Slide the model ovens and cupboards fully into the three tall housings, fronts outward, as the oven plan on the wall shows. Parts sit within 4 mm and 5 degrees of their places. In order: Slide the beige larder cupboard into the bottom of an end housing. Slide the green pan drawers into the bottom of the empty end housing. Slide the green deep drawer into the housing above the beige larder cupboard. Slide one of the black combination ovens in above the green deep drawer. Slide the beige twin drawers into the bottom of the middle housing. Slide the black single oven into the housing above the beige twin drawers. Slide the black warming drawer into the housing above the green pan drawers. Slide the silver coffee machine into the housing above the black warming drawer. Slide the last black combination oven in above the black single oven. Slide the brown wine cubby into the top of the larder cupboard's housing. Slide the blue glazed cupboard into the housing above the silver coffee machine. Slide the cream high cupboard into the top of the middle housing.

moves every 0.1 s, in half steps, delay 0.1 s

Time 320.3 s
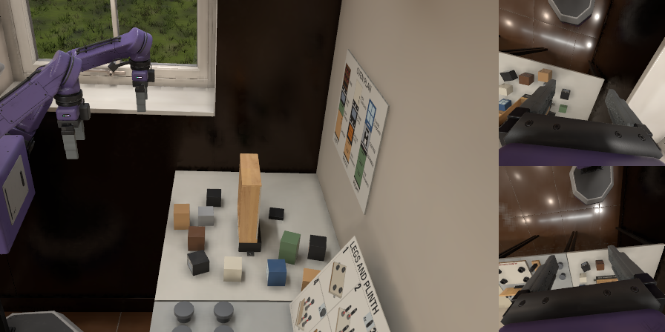C531 R395663530500600500487500599094e340651483 L419675632500600500487500599094e343656635

hold
R500496500 L500496500
R500488500e500488500 L500488500e500488500
R500474500e500474500 L500476500e500474500
R500462500e502460498 L500460500e498458500
R498450500e498452502 L498448500e502454500
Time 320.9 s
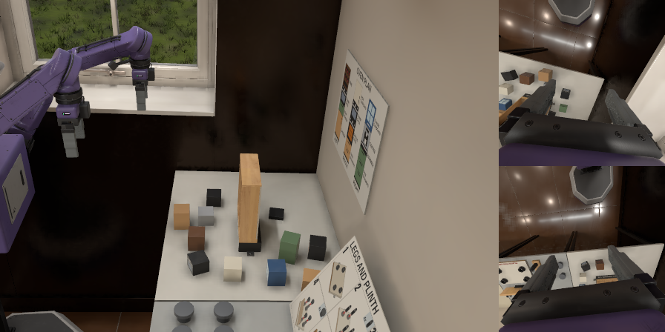C531 R395660530500600500487500599094e340647483 L419672632500600500487500599094e343652635

R498440500e494444511 L500438500e507456497
R500440500e496446509 L500442500e506454497
R500444500e497448507 L500444500e504452499
R500448500e500450502 L500450500e502452500
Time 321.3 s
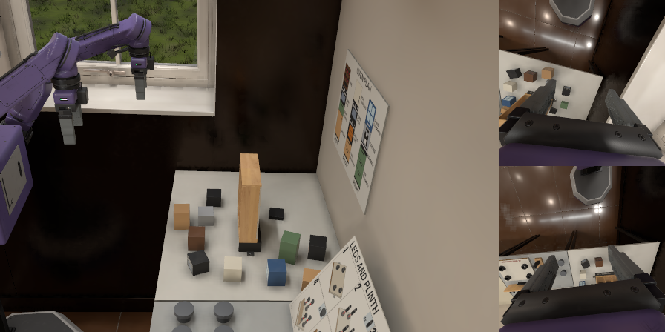C531 R395649530500600500487500599094e339637485 L419661632500600500487500599094e344643635

R500452500e500452500 L500452500e500452500
R500452500e500452500 L500452500e500452500
R500452500e500452500 L500452500e500452500
R498454500e500452498 L500452500e498450500
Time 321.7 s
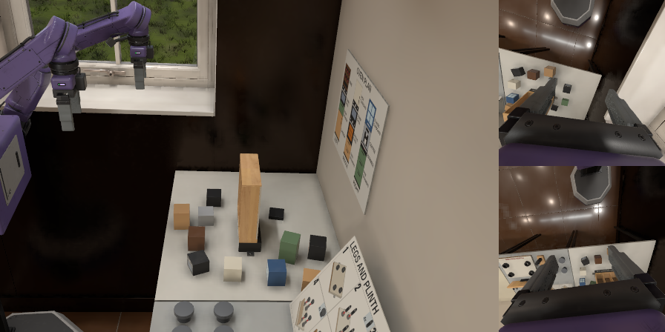C531 R395640530500600500487500599094e339628485 L419652632500600500487500599094e344634635

R498454500e501452496 L500454500e498450500
R500450500e500450500 L500450500e500450500
R500450500e502450500 L500450500e500450500
R500448500e500450502 L500448500e500450500
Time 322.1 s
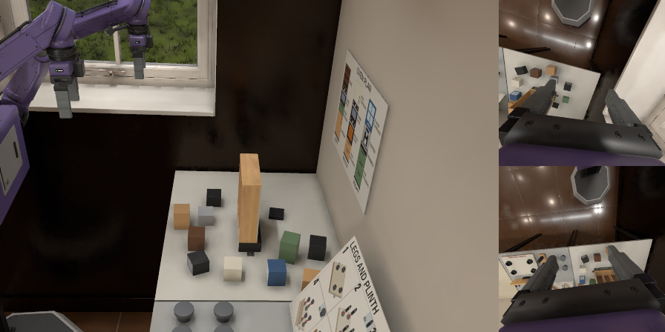C531 R395631530500600500487500599094e339619485 L419643632500600500487500599094e344625635

R500450500e500450500 L500450500e500450500
R500450500e500450500 L500450500e498450500
R500454500e503452493 L500456500e496448501
R500464500e507458484 L500464500e491444504
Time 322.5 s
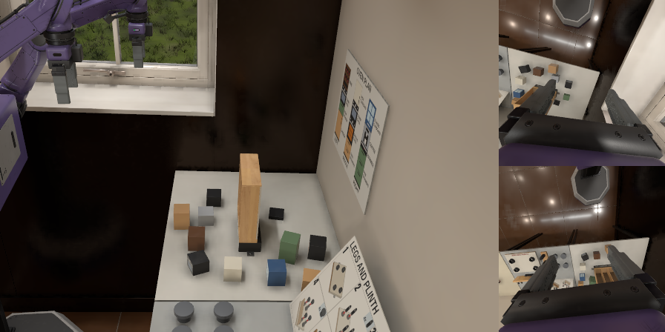C531 R395622530500600500487500599094e339610485 L419634632500600500487500599094e344616635

R500476500e506470487 L500476500e493460503
hold
L500496500
hold
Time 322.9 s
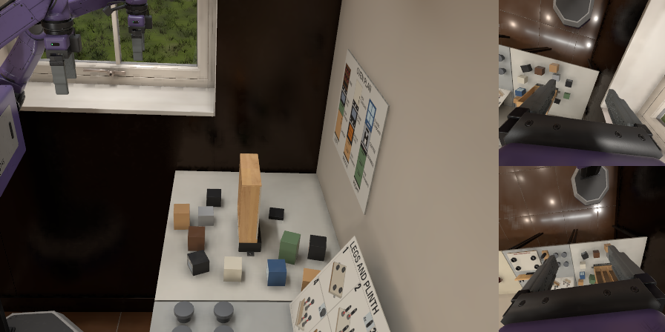C531 R394618530500600500487500599094e340606483 L419630632500600500487500599094e343611635

R500498500
hold
hold
R513526516
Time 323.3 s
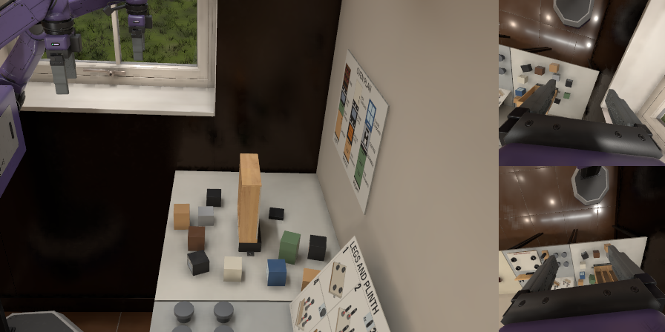C531 R395618530500600500487500599094e340606483 L419630632500600500487500599094e343611635

R527556534
R542586551500500498500e567534479
R547598556501500494482e570538480
R547606556502500491500e566542483
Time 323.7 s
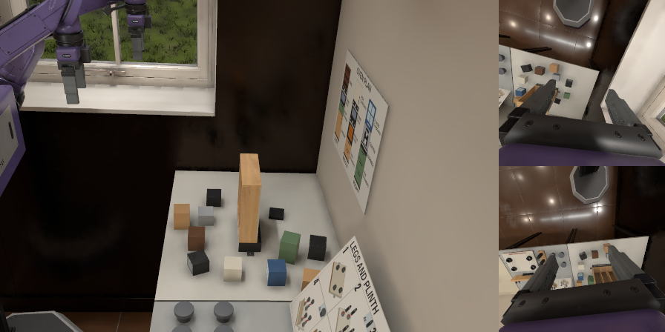C531 R401631538501600500487501599093e350611480 L419630632500600500487500599094e343611635

R543608555502500489500e559540489
R541608553504500487500e553538492
R539610554503500485500e550536494
R540612551503500483500e547538499
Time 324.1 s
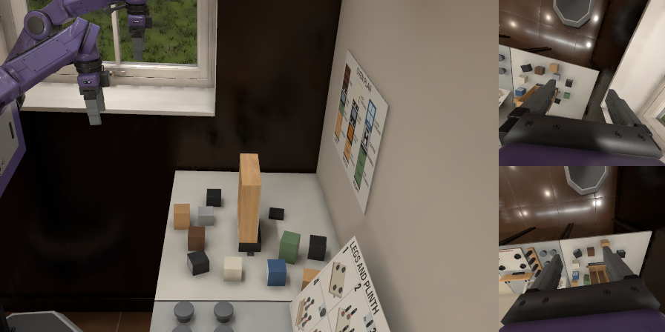C531 R409651548509600501487500599076e360618479 L419630632500600500487500599094e343611635

R542614551502500481500e545536503 L500500500
R542612551504500481500e542536508
R540612551504502479500e541534512
R538612550504502479500e540534519
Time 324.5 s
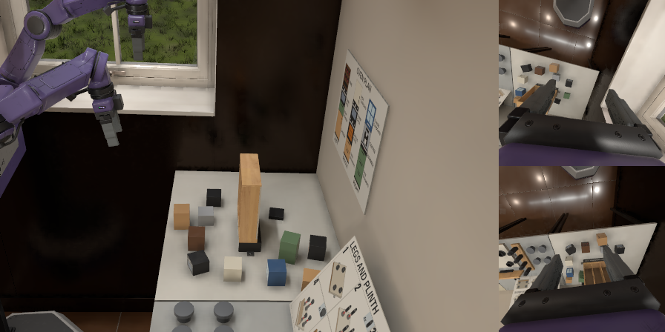C531 R416672557520598502488500599076e368625481 L419630632500600500487500599094e343611635

R540612549504500477500e541532525
R540612549504500479500e541532531
R540614551504500479500e542534537
R540614551502502481500e541536545
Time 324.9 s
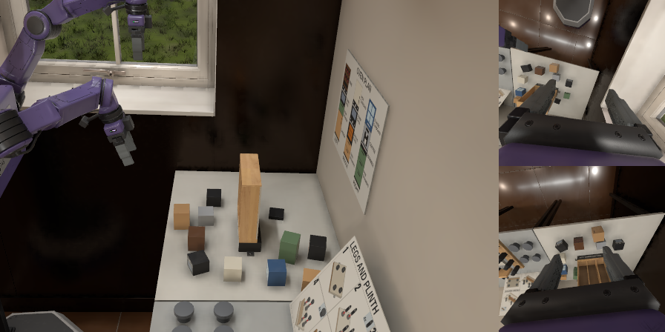C531 R424692566533594504488500599076e376631486 L419630632500600500487500599094e343611635

R542612549502500481500e540538551
R542612547502500481500e539542554
R542612547503500483500e538548558
R541614545503502485500e536554560
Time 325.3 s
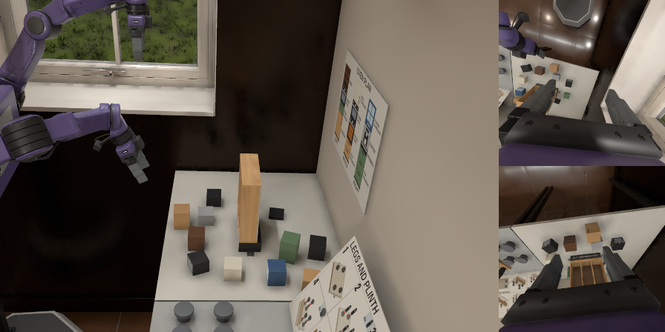C531 R431713575543590505488500599076e383638496 L419630632500600500487500599094e343611635

R543614543502502487500e534562563
R544614540502500489500
R546612536500500492500
R542598529501500494500
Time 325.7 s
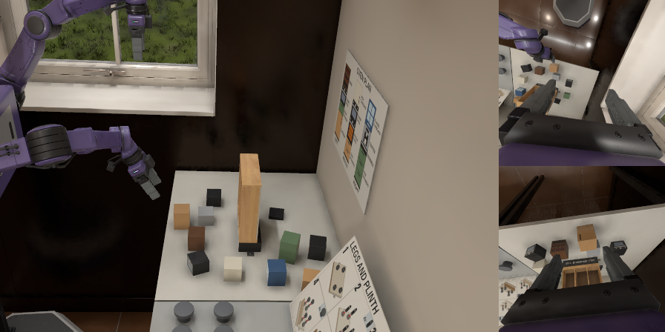C531 R439734583548587506488500599076e389650508 L419630632500600500487500599094e343611635

R536578519e513558538
R522546510
hold
hold
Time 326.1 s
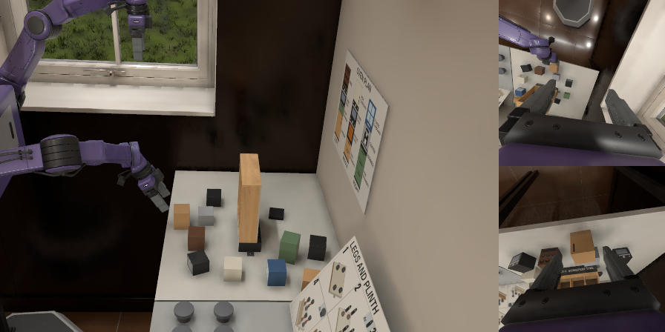C531 R444744586549587506488500599076e391658513 L419630632500600500487500599094e343611635

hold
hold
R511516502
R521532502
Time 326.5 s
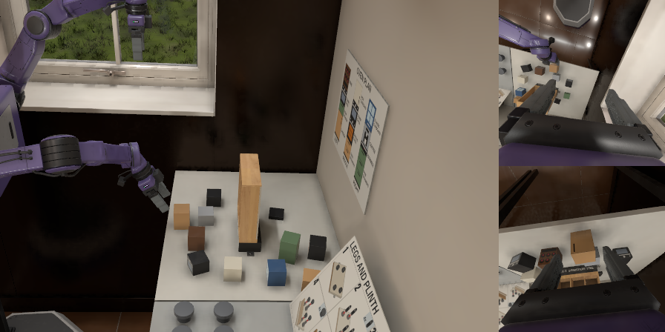C531 R444745586550587506489500599076e391658513 L418630632500600500487500599094e343611635

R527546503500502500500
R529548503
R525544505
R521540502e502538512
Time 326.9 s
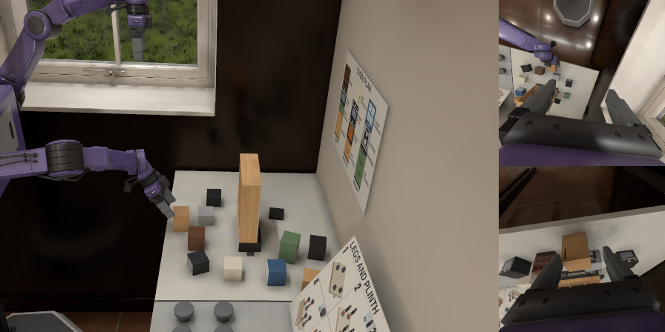C531 R449752587551586505490501599076e391664517 L418630632500600500487500599094e343611635

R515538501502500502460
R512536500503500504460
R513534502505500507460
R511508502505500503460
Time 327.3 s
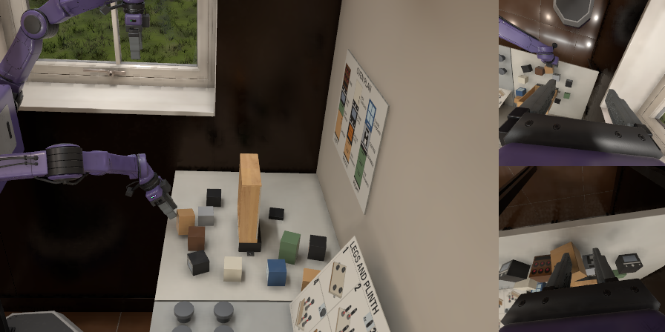C531 R451757587550586504490501600035e391668519 L419630632500600500487500599094e342611635

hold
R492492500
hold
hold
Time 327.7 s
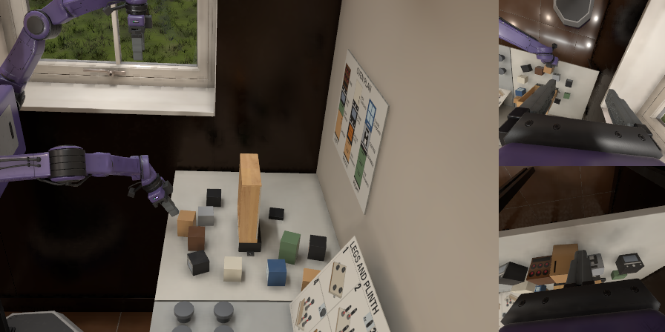C531 R451756587550586505490499599000e392668518 L418630632500600500487500599094e342611635

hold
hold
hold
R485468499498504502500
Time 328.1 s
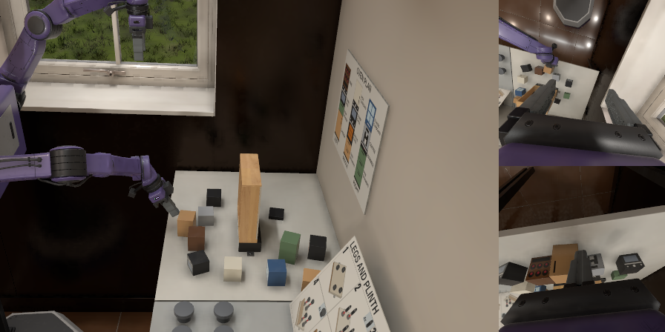C531 R451757587550587505490499599000e392668518 L419630632500600500487500599094e343611635

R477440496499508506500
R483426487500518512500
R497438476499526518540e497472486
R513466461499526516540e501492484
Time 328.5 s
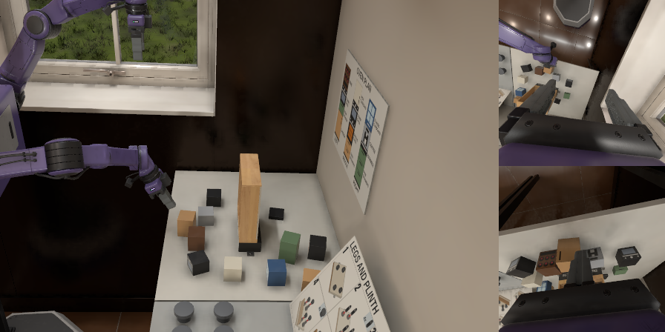C531 R449746585545590501499499600002e391661516 L418630632500600500487500599094e343611635

R520494455498520513540
R516508464499510506540
R509506482501504504534
hold
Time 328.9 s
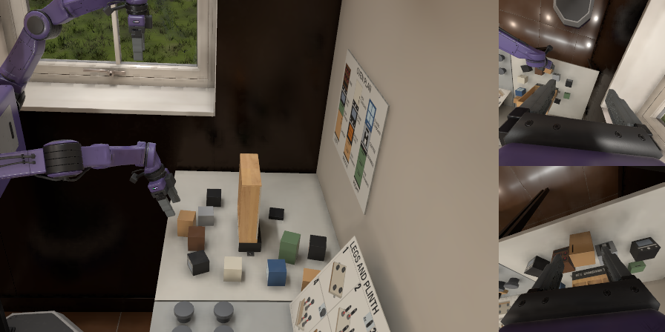C531 R451745578539592497508500600076e391661513 L419630632500600500487500599094e343611635

R500500500500500500500
hold
hold
hold
R510522500
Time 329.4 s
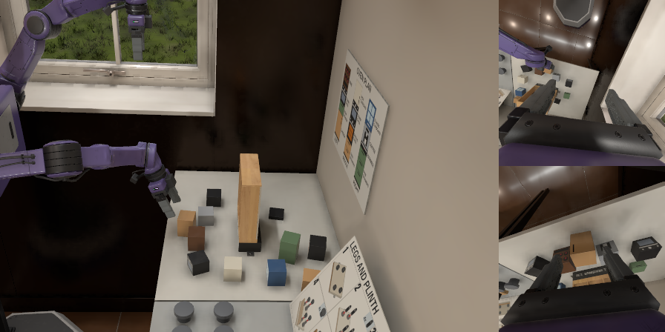C531 R452745579539592497508500600076e392661513 L419630632500600500487500599094e343611635

R518546499
R524562499
R524558499
R516538499
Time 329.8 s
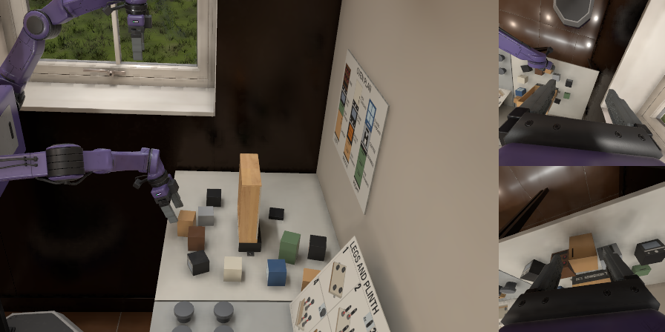C531 R455753578539592497508500600076e392668517 L419630632500600500487500599094e343611635

hold
hold
R498498500500500500460
R498498500500500500460e502506498
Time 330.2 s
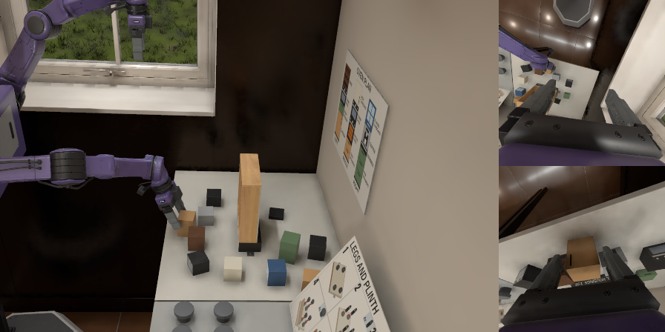C531 R456756578539592497508500600075e392670517 L419630632500600500487500599094e343611635

R500500502500500500460
R500500500500500500490
R500500500500500500490
R500500500500500500490
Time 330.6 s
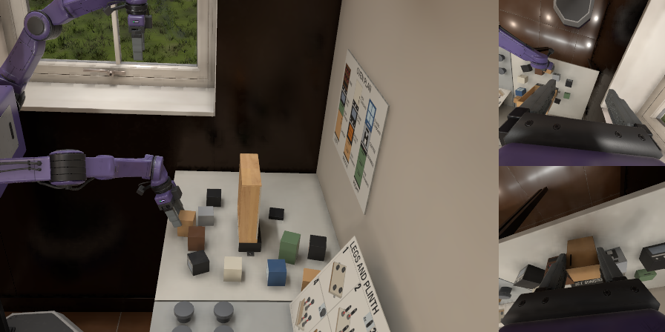C531 R456756578539592497508500600056e392670517 L419630632500600500487500599094e343611635

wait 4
R482472503500506500500
R461442510500512500500
R432418509500522500500e494424489
R411414503500532500500e489420488
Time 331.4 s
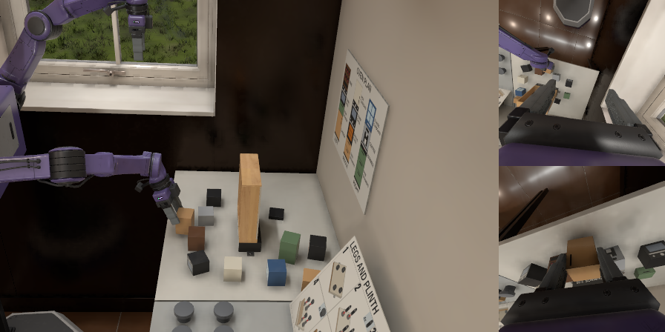C531 R452750579539592495513500599056e391663516 L419630632500600500487500599094e343611635

R399416485500540500500
R399420464498542500500
R405430441498544500500e473410466
R410436426498546502500e469416457
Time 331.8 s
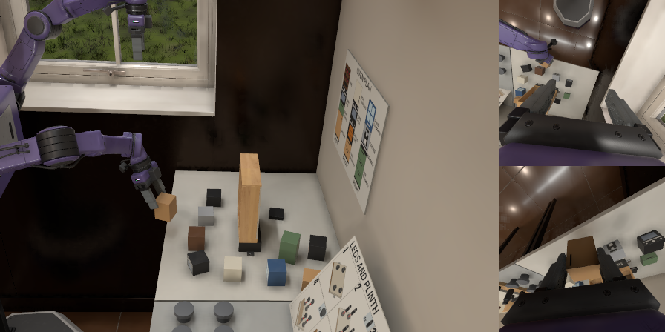C531 R435735576537592486536499593056e387646512 L418630632500600500487500599094e343611635

R417440416498546502500e466422450
R422440411498546502500e460424449
R420438412498544500500e453428444
R419438418498538500500
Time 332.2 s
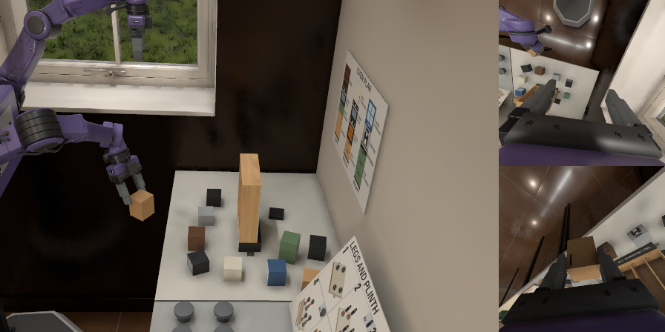C531 R420725561531592477561500580056e381632502 L419630632500600500487500599094e343611635

R424442433498524500500
R436454451498514500500
R458472471
hold
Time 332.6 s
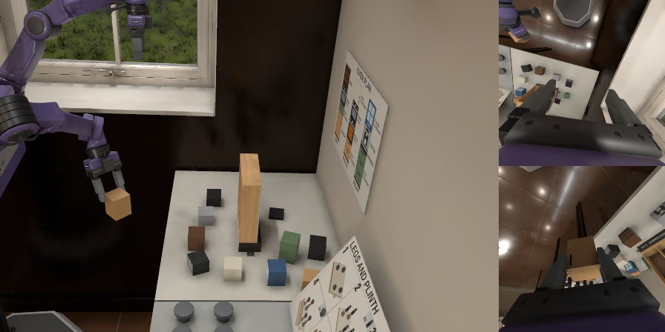C531 R407715550528592472571499570056e372623494 L418630632500600500487500599094e343611635

hold
hold
R500498500
hold
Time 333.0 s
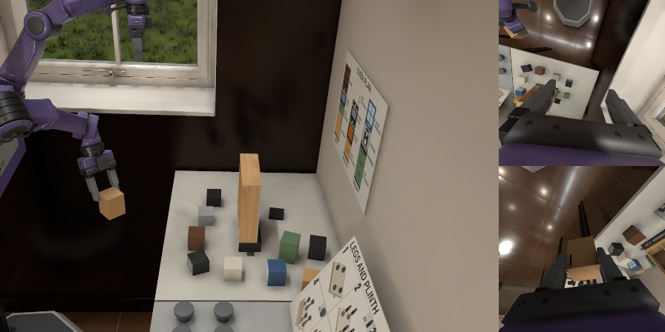C531 R406714549527592471572500570056e372623494 L419630632500600500487500599094e343611635

B503500495
B508500486
B514500475
B519499466
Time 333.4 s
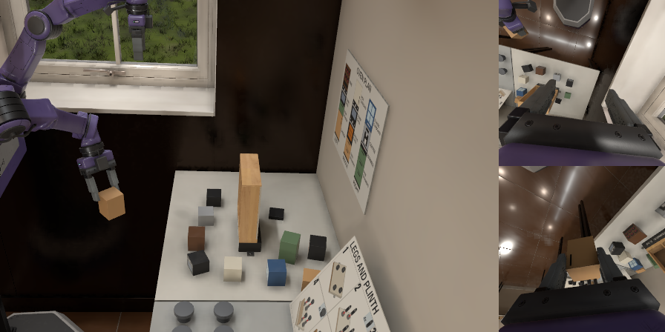C531 R406714547527592471573500568056e372623492 L421630630500600500490500599094e348611634

B525499456
R503502495 L505502495 B530499448
Re502506491 L503500493 B534498441
B537498433
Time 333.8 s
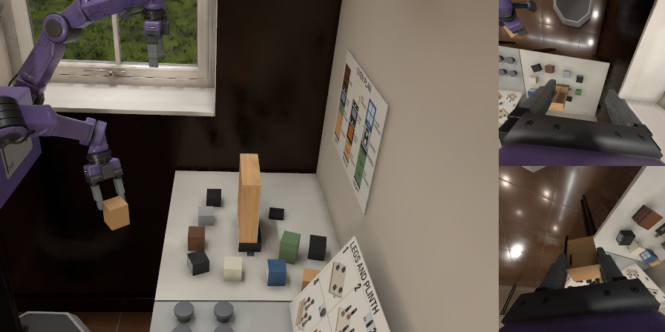C531 R414714533523592468582500558056e372623481 L440630613500600500503500600094e369611626

B541497428
R501500496 B544497424
B546496419
B547496418
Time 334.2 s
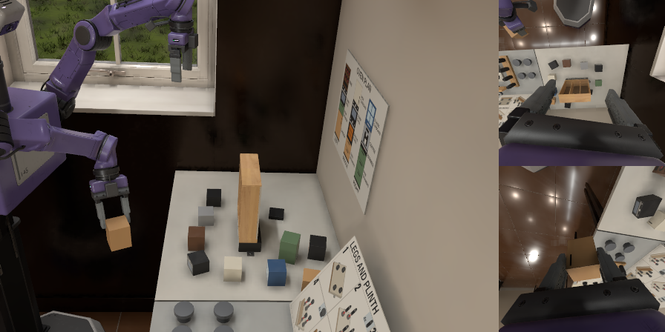C531 R422714508515592463592500539056e370623466 L465630581500600500524500597094e399611608

B548496417
B548496419
R498498498 B547496419
B545496422
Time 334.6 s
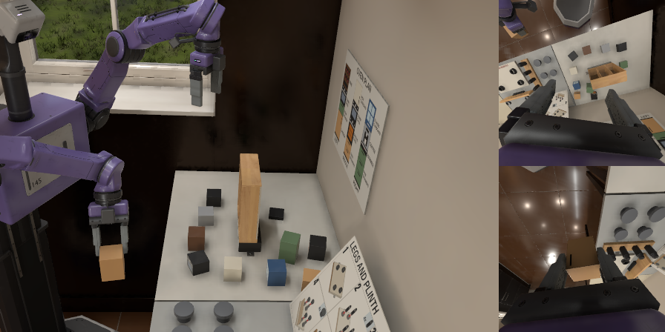C531 R424714479506592461599500515056e364623451 L483630539500600500547500588094e426611582

B543497426
B540497431
B536497437
B532498444
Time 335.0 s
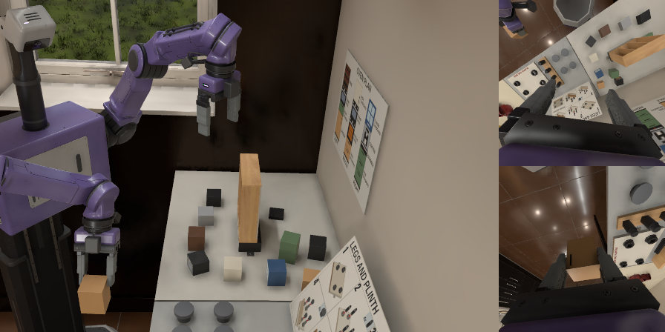C531 R420714453497592461600500493056e355623440 L491631499500600500565500576094e444611554

B527498454
R499498504 B522498462
L499498506 B517499470
B511499481
